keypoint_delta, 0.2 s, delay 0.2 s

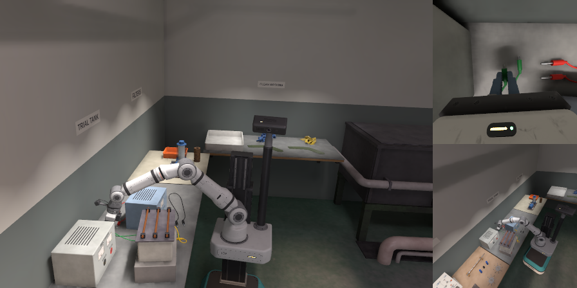R -534 994 1486, -26 97 -1, -6 0 100, 11. Base. Camera 1048, 1 31 95, 100 -4 0

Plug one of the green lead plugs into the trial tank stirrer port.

R588418508499500516502500494 B500500500
